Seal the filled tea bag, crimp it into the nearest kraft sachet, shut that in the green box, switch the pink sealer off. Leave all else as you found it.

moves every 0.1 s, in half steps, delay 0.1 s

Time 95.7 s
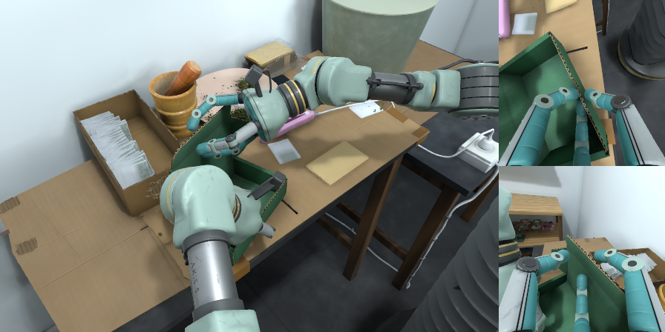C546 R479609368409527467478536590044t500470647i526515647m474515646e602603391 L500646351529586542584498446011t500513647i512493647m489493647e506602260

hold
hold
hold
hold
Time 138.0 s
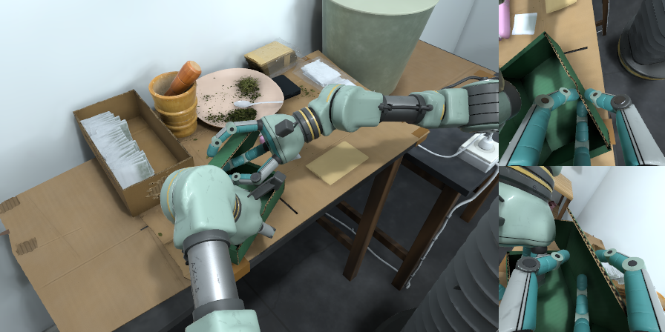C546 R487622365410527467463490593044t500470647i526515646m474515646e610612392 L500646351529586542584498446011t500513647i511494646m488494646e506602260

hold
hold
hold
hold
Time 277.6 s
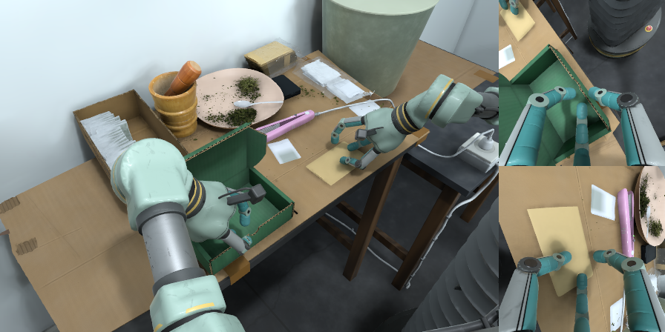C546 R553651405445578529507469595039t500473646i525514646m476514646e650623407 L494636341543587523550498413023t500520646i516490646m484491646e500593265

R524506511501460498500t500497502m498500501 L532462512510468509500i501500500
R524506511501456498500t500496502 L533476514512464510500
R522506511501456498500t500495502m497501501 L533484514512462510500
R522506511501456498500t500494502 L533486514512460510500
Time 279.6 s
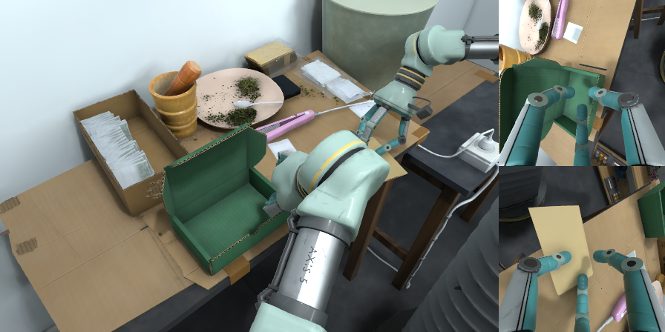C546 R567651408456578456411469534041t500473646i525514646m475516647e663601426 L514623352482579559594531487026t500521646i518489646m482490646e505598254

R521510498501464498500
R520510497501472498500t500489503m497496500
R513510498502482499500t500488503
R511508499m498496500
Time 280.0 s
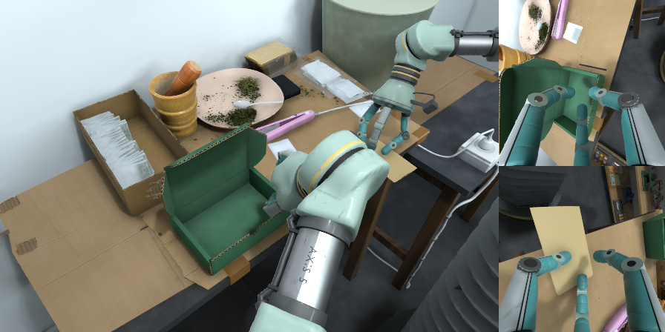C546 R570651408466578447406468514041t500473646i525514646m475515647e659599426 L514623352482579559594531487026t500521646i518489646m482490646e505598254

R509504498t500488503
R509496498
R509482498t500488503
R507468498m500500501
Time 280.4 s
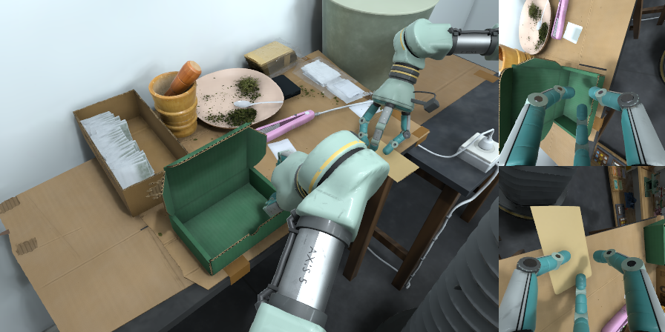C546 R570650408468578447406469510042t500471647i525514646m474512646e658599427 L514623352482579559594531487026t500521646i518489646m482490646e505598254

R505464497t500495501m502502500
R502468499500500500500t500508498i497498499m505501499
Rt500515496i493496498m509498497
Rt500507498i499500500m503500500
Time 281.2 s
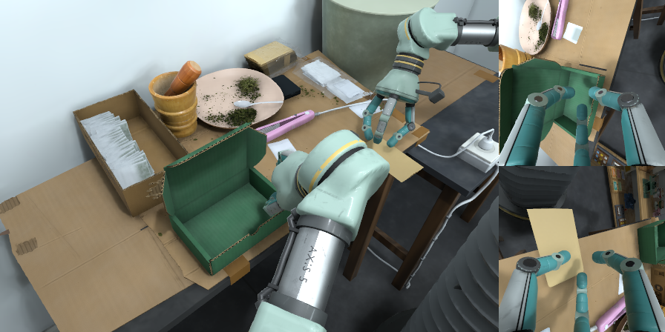C546 R571645408469579447405469510039t500472646i523514646m477513646e659596428 L514623353482579559594531487026t500521646i518489646m482490646e505597254

Ri501500500
Rm499500500
hold
hold
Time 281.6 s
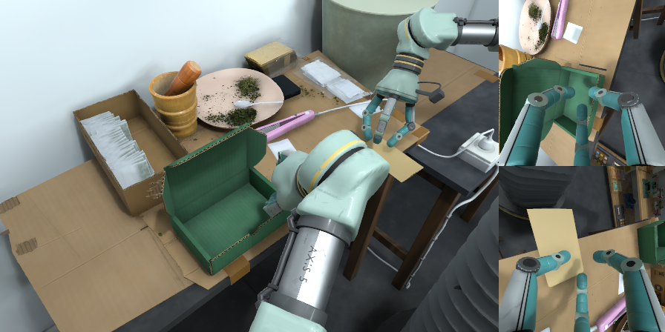C546 R571645408469579447405469510040t500472646i524514646m476514647e659596428 L514623353482579559594531487026t500521646i518489646m482490646e505597254

hold
hold
hold
hold
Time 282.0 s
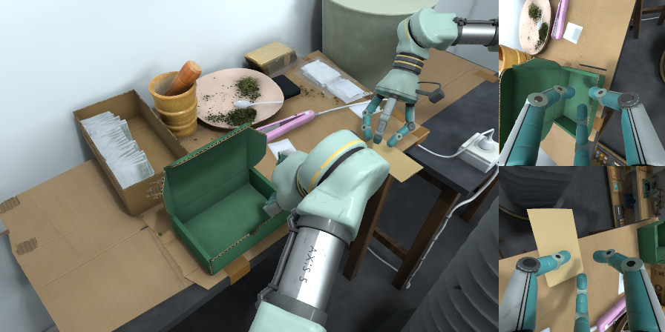C546 R571645408469579447405469510041t500472646i524514646m476514647e659596428 L514623353482579559594531487026t500521646i518489646m482490646e505597254

hold
hold
hold
hold
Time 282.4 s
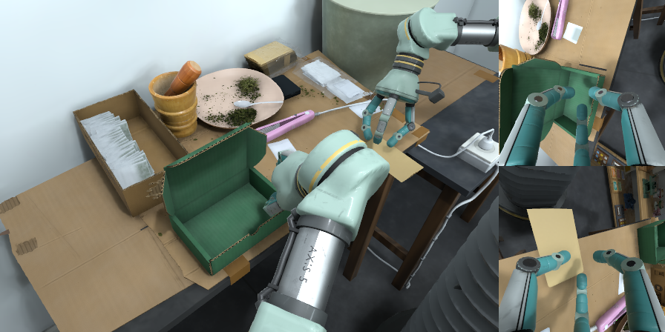C546 R571645408469579447405469510041t500472646i524514646m476514647e659596428 L514623353482579559594531487026t500521646i518489646m482490646e505597254

hold
hold
hold
hold
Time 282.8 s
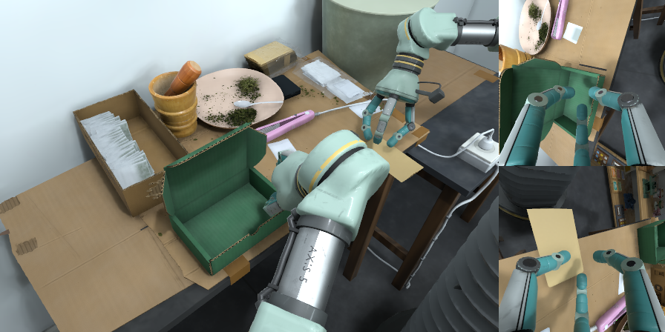C546 R571645408469579447405469510041t500472646i524514646m476514647e659596428 L514623353482579559594531487026t500521646i518489646m482490646e505597254

hold
hold
hold
hold
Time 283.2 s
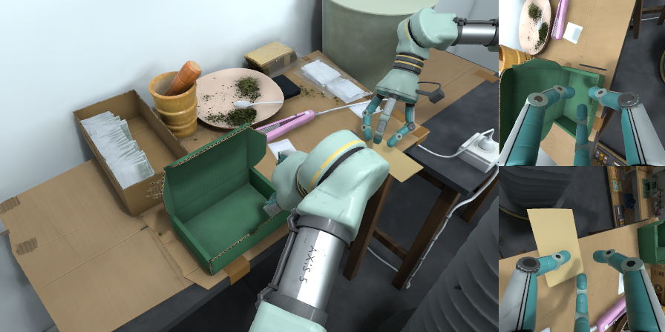C546 R571645408469579447405469510041t500472646i524514646m476514647e659596428 L514623353482579559594531487026t500521646i518489646m482490646e505597254

hold
hold
hold
hold
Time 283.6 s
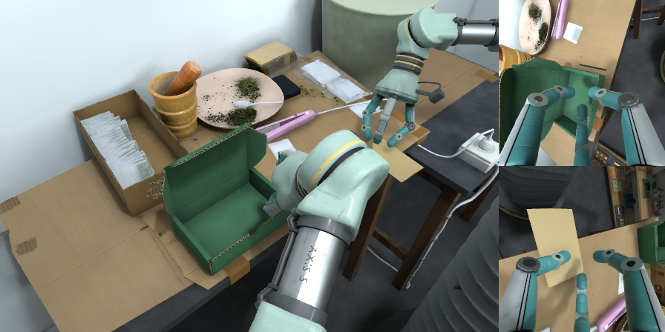C546 R571645408469579447405469510041t500472646i524514646m476514647e659596428 L514623353482579559594531487026t500521646i518489646m482490646e505597254

hold
hold
hold
hold
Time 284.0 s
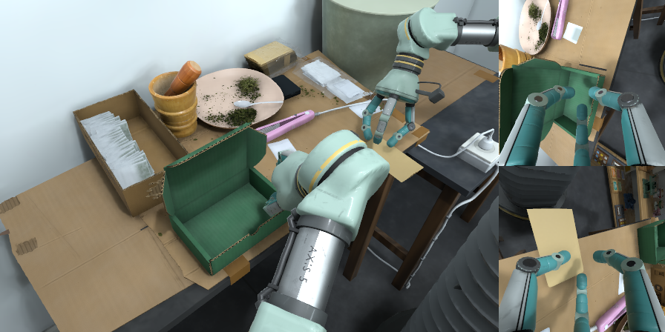C546 R571645408469579447405469510041t500472646i524514646m476514647e659596428 L514623353482579559594531487026t500521646i518489646m482490646e505597254

hold
hold
hold
hold
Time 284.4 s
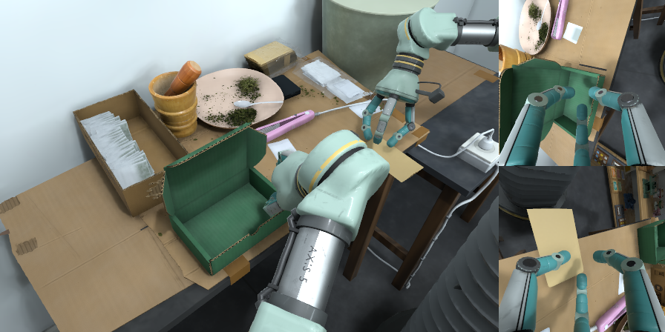C546 R571645408469579447405469510041t500472646i524514646m476514647e659596428 L514623353482579559594531487026t500521646i518489646m482490646e505597254

hold
hold
hold
hold
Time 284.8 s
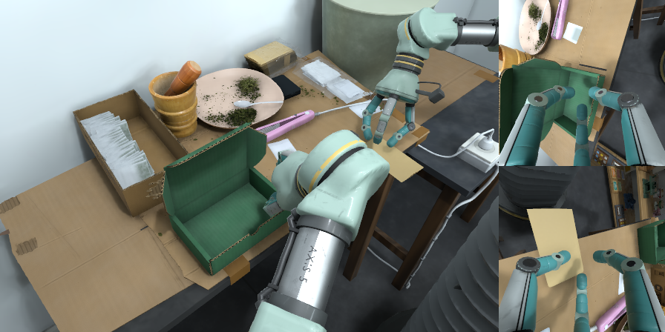C546 R571645408469579447405469510041t500472646i524514646m476514647e659596428 L514623353482579559594531487026t500521646i518489646m482490646e505597254

hold
hold
hold
hold
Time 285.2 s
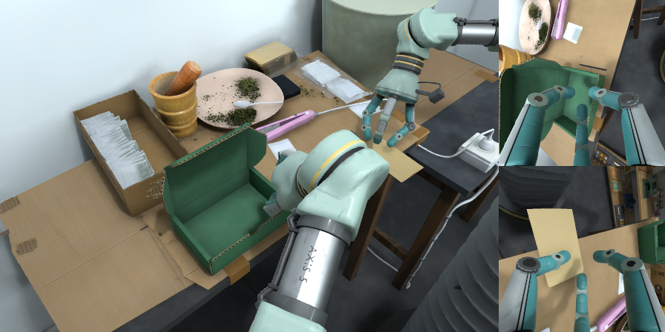C546 R571645408469579447405469510041t500472646i524514646m476514647e659596428 L514623353482579559594531487026t500521646i518489646m482490646e505597254

hold
hold
hold
hold
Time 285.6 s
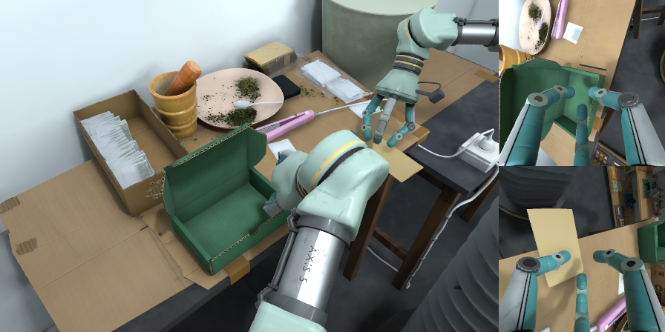C546 R571645408469579447405469510041t500472646i524514646m476514647e659596428 L514623353482579559594531487026t500521646i518489646m482490646e505597254

hold
hold
hold
hold
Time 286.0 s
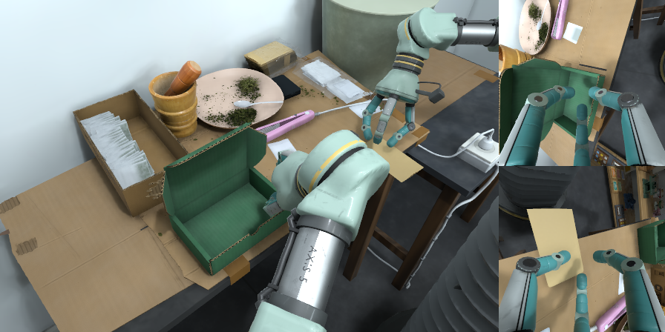C546 R571645408469579447405469510041t500472646i524514646m476514647e659596428 L514623353482579559594531487026t500521646i518489646m482490646e505597254

hold
hold
hold
hold
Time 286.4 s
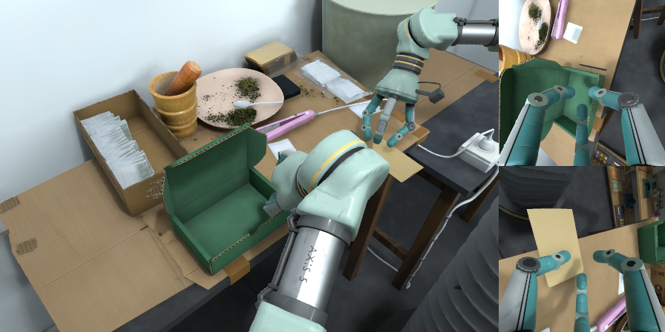C546 R571645408469579447405469510041t500472646i524514646m476514647e659596428 L514623353482579559594531487026t500521646i518489646m482490646e505597254

hold
hold
hold
hold
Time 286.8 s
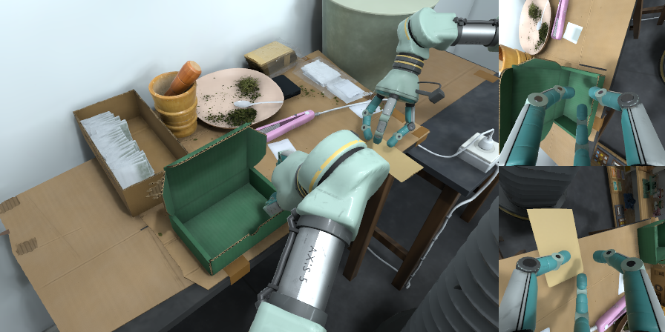C546 R571645408469579447405469510041t500472646i524514646m476514647e659596428 L514623353482579559594531487026t500521646i518489646m482490646e505597254

hold
hold
hold
hold
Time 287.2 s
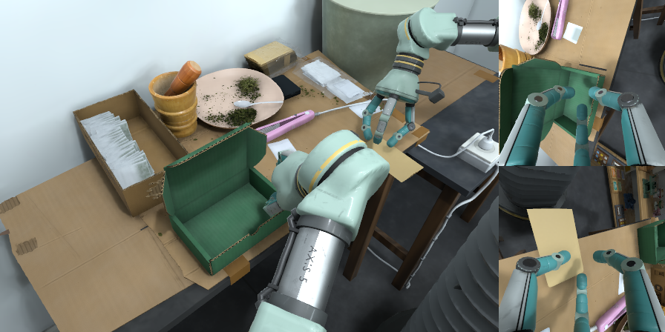C546 R571645408469579447405469510041t500472646i524514646m476514647e659596428 L514623353482579559594531487026t500521646i518489646m482490646e505597254

hold
hold
hold
hold
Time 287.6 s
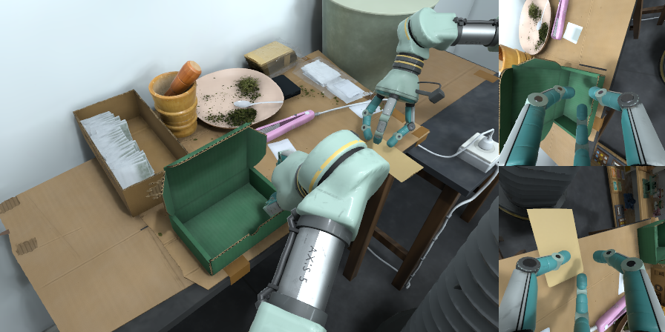C546 R571645408469579447405469510041t500472646i524514646m476514647e659596428 L514623353482579559594531487026t500521646i518489646m482490646e505597254

hold
hold
hold
hold
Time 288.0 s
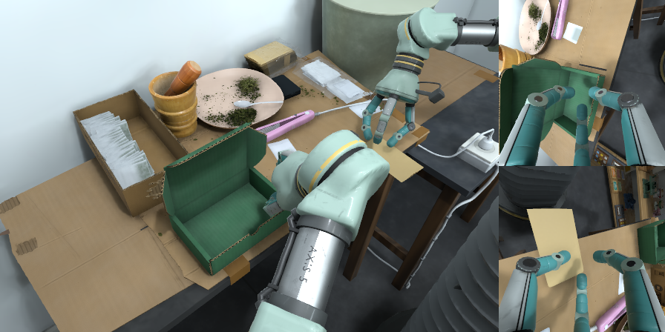C546 R571645408469579447405469510041t500472646i524514646m476514647e659596428 L514623353482579559594531487026t500521646i518489646m482490646e505597254

hold
hold
hold
hold
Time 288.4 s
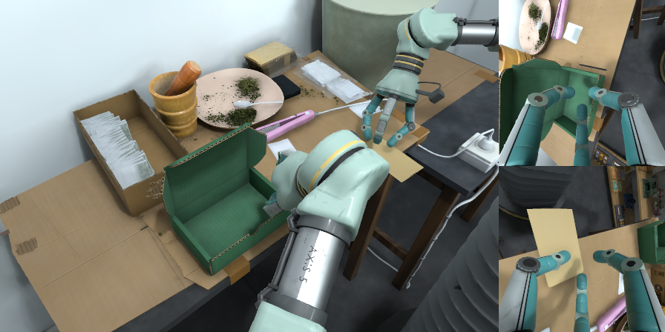C546 R571645408469579447405469510041t500472646i524514646m476514647e659596428 L514623353482579559594531487026t500521646i518489646m482490646e505597254

hold
hold
hold
hold
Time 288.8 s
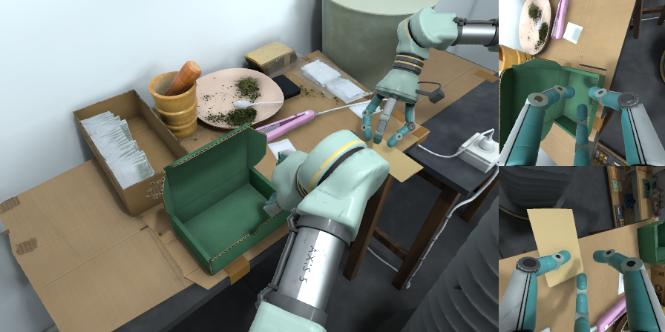C546 R571645408469579447405469510041t500472646i524514646m476514647e659596428 L514623353482579559594531487026t500521646i518489646m482490646e505597254

hold
hold
hold
hold
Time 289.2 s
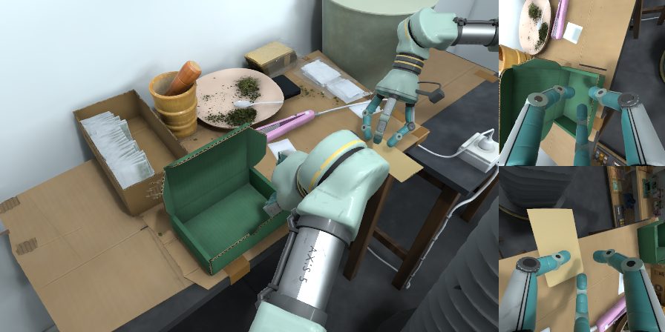C546 R571645408469579447405469510041t500472646i524514646m476514647e659596428 L514623353482579559594531487026t500521646i518489646m482490646e505597254

hold
hold
hold
hold
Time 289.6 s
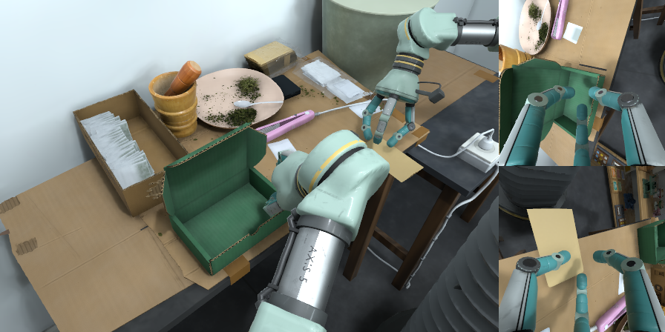C546 R571645408469579447405469510041t500472646i524514646m476514647e659596428 L514623353482579559594531487026t500521646i518489646m482490646e505597254

hold
hold
hold
hold
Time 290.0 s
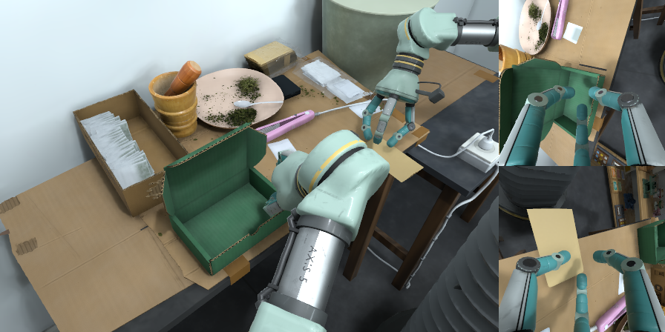C546 R571645408469579447405469510041t500472646i524514646m476514647e659596428 L514623353482579559594531487026t500521646i518489646m482490646e505597254

hold
hold
hold
hold
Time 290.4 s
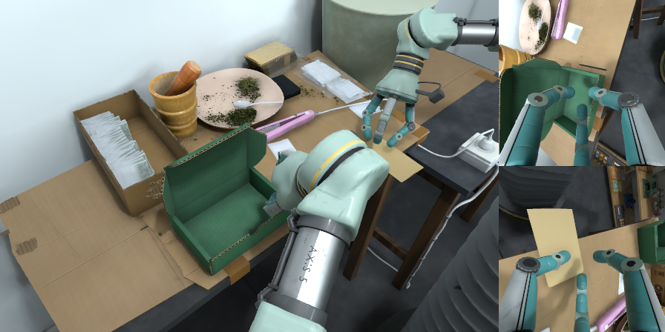C546 R571645408469579447405469510041t500472646i524514646m476514647e659596428 L514623353482579559594531487026t500521646i518489646m482490646e505597254

hold
hold
hold
hold
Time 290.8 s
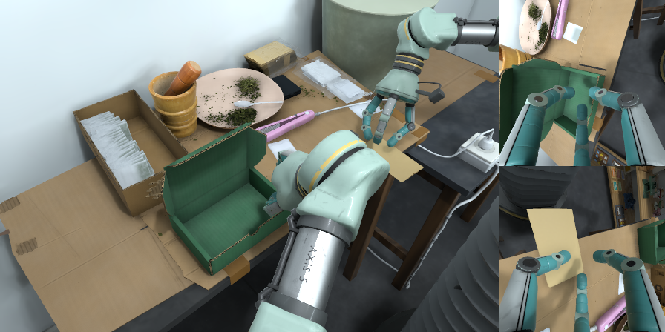C546 R571645408469579447405469510041t500472646i524514646m476514647e659596428 L514623353482579559594531487026t500521646i518489646m482490646e505597254

hold
hold
hold
hold
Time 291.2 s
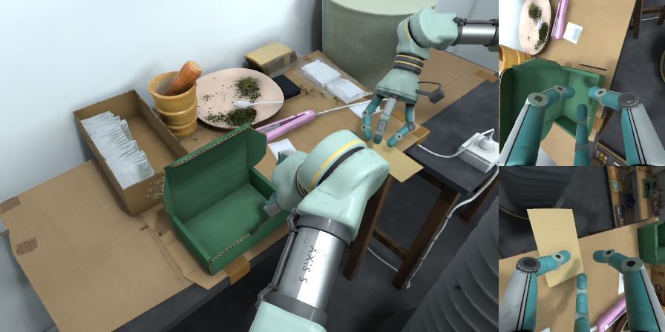C546 R571645408469579447405469510041t500472646i524514646m476514647e659596428 L514623353482579559594531487026t500521646i518489646m482490646e505597254

hold
hold
hold
hold
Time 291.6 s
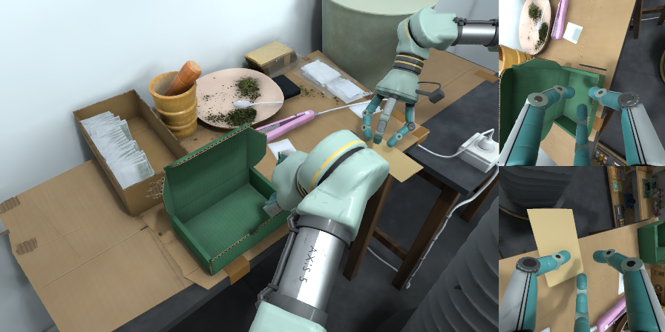C546 R571645408469579447405469510041t500472646i524514646m476514647e659596428 L514623353482579559594531487026t500521646i518489646m482490646e505597254

hold
hold
hold
hold
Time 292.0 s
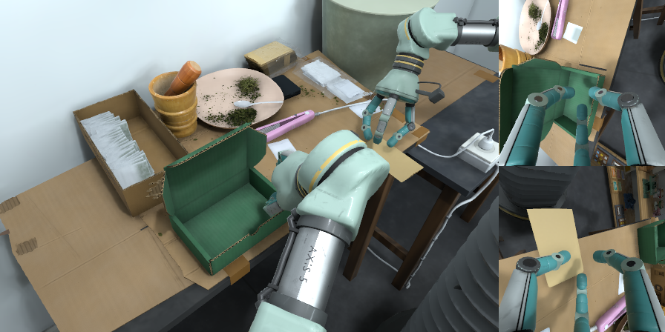C546 R571645408469579447405469510041t500472646i524514646m476514647e659596428 L514623353482579559594531487026t500521646i518489646m482490646e505597254

hold
hold
hold
hold
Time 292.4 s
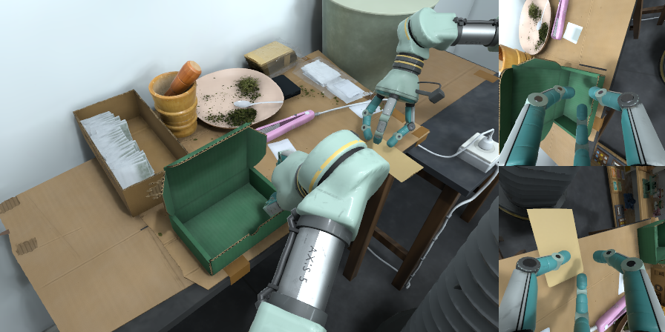C546 R571645408469579447405469510041t500472646i524514646m476514647e659596428 L514623353482579559594531487026t500521646i518489646m482490646e505597254

hold
hold
hold
hold
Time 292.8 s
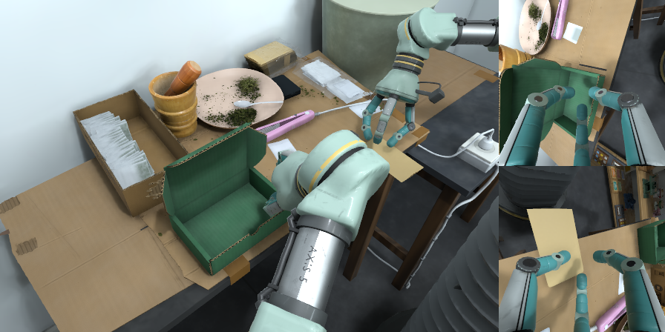C546 R571645408469579447405469510041t500472646i524514646m476514647e659596428 L514623353482579559594531487026t500521646i518489646m482490646e505597254

hold
hold
hold
hold
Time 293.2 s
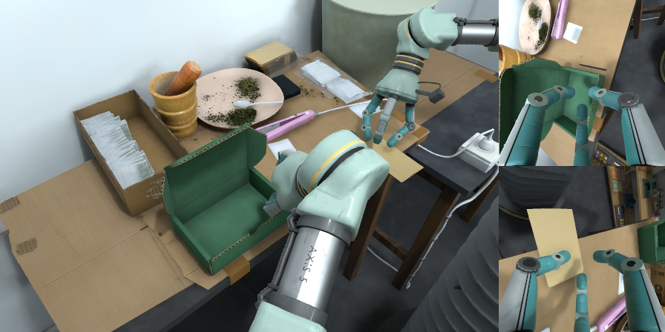C546 R571645408469579447405469510041t500472646i524514646m476514647e659596428 L514623353482579559594531487026t500521646i518489646m482490646e505597254

hold
hold
hold
hold
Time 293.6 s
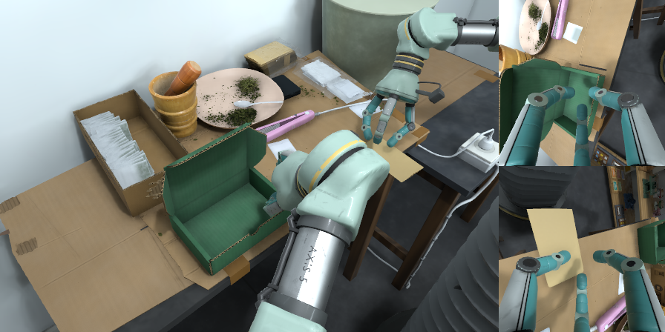C546 R571645408469579447405469510041t500472646i524514646m476514647e659596428 L514623353482579559594531487026t500521646i518489646m482490646e505597254

hold
R506492508498506501500 L508498509
R513486520497514503500t500499500i501501500m499501500 L517502522
R522480540494524507500 L530508546e507540567
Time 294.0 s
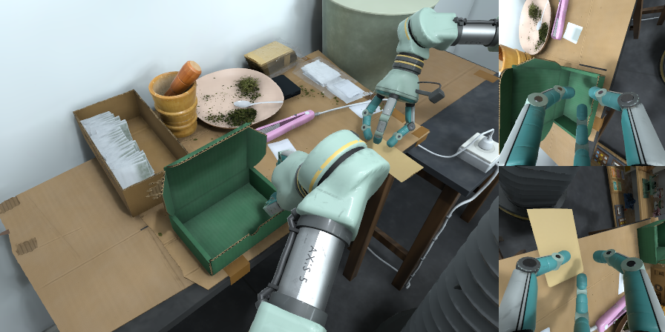C546 R571645408468578447406469511041t500472646i524514646m476514647e659595428 L514623353482579559594531487026t500521646i518489646m482490646e505598254

R530476555491532508500t500498500i502501500m498501500 L543514567500498500500e514552594
R535472565490538512500 L556518585
R537470567490542512500t500498500i502501500m498501500 L561520597
R537470567488542511500 L563522604
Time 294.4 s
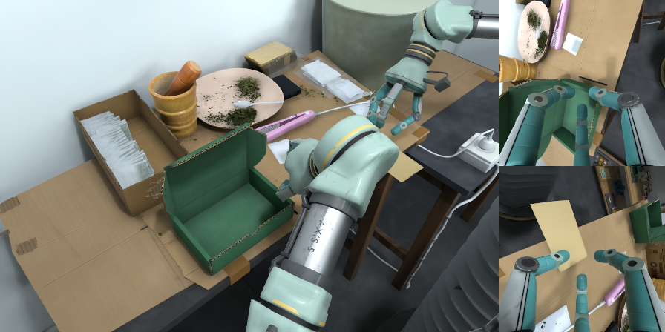C546 R575641417455574450411466529044t500470646i526515646m474515647e670595429 L520626364482579559594530488026t500521646i518489646m482490646e506605269

R533468564489540509500 L554524608
R527474550491532508500 L527530608
R519480535494524507500 L497534610
R509488517 L470536608
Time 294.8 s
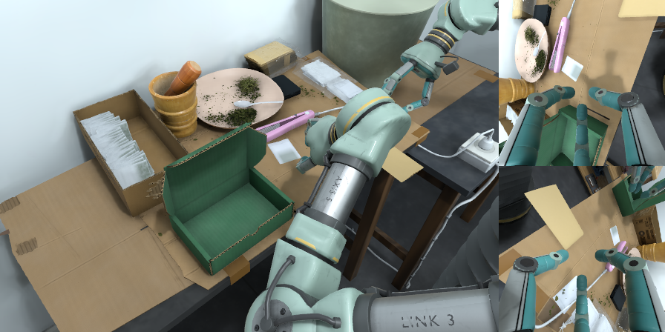C546 R581636429440568459423464552047t500468646i527516646m473516647e682593428 L529631384482579558594531488026t500521646i518489646m482490646e513613291

L457536604
R500496500 L451534596
L454530584
L465520561
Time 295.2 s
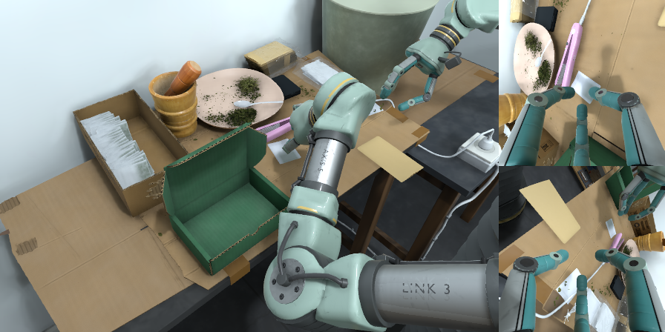C546 R582634432436567461427463557047t500468646i527516646m473516647e684593428 L523638403482579558594530488026t500521646i518489646m482490646e518614304

L476512539
L487504517
L493500504
hold
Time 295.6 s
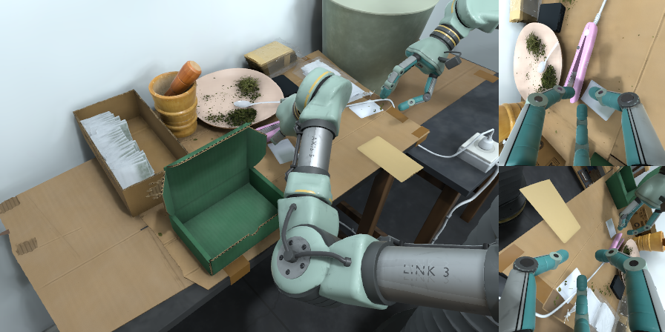C546 R582634432436567461427463557047t500468646i527516646m473516647e684593428 L518641412482579558594531488026t500521646i518489646m482490646e521613311

hold
hold
hold
hold
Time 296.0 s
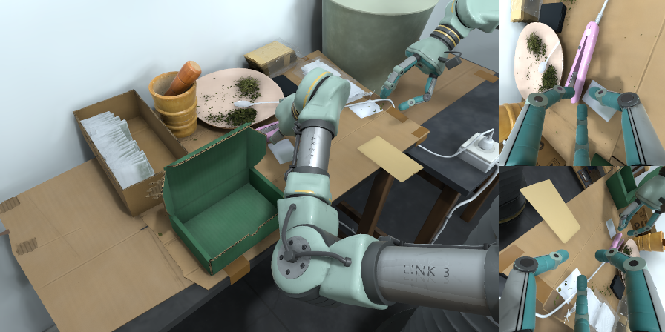C546 R582634432436567461427463557047t500468646i527516646m473516647e684593428 L518641413482579559594531488026t500521646i518489646m482490646e521613311

R499496496 L499496496
R497496495 L497496495
hold
R497498495
